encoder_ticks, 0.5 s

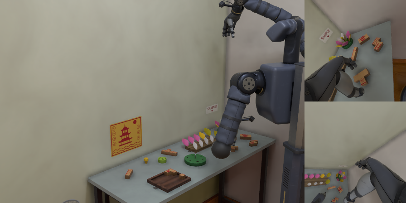R joints 144 -12 -88 50 -76 100 -117, 451 142 1380, 0 0 -100, 100 0 0, 96, tips 15 -12 123, 21 106 124, 4 106 125, -13 107 122, -28 104 102. L joints -11 23 -27 130 4 -74 19, 368 123 761, 0 0 -100, -96 30 0, 67, tips 15 -6 124, 24 -87 125, 6 -88 125, -10 -41 66, -21 -39 60. Torso joints 679. Base. Camera -1357 952 1509, 95 -19 -26, -20 -98 -2
3685,1913,1052,2616,1178,3183,720,96,15,-12,123,21,106,124,4,106,125,-13,107,122,-28,104,102,1926,2305,1743,3529,2089,1203,2267,67,15,-6,124,24,-87,125,6,-88,125,-10,-41,66,-21,-39,60,679,0,0,2048

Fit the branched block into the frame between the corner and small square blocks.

3685,1913,1051,2616,1178,3183,720,96,15,-12,123,21,106,124,4,106,125,-13,107,122,-28,104,102,1916,2305,1741,3496,2082,1245,2266,57,15,-11,124,24,-82,125,6,-83,125,-10,-41,65,-21,-39,60,679,0,0,2048
